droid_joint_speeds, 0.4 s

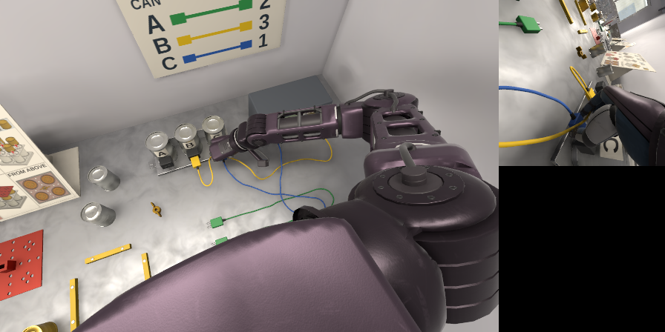R joints 44 49 -83 103 51 -28 -31, 434 -93 55, 37 -4 -93, 10 99 0, 10, tips 13 23 104, 13 54 106, 6 38 53, -8 34 48, -18 34 43. Torso joints 826. Base. Head -26 65. Camera 106 -29 675, 38 -18 -91, -43 -90 0

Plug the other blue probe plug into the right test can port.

[0.51, -0.07, -0.55, -0.33, 1.45, 0.20, -1.52, 1.00, 0.000, 0.000, 0.000, 0.001, -0.004, 0.000, 0.000, 0.000, 0.000, -0.002, 0.003, -0.003, -0.001, 0.004, -0.003, 0.000, -0.001, 0.000, -0.002, 0.00, 0.00]
